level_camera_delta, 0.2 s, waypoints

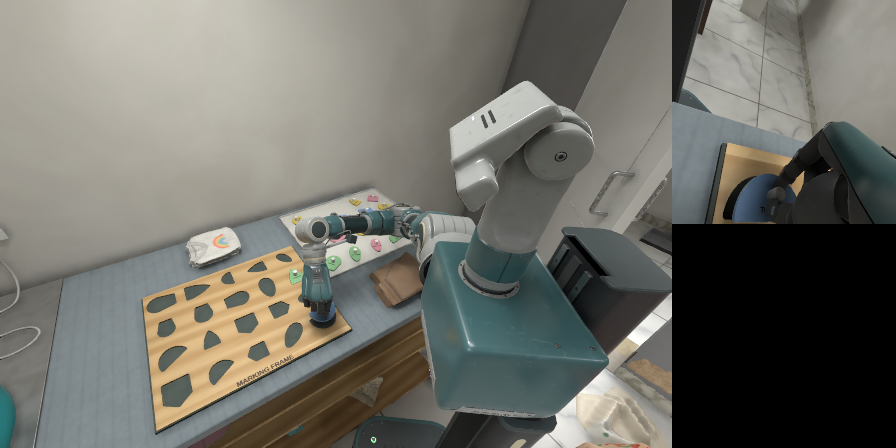R -21 676 519, 2 100 0, 15 0 -99, 2, tips 15 33 124, 16 57 126, 6 45 64, -10 42 58, -22 41 52. Base. Camera 735, 1 60 80, 100 -2 0

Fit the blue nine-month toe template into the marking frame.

R501508498498503493498t502508498i501492497m500500500r500500500l501499501 B500500500
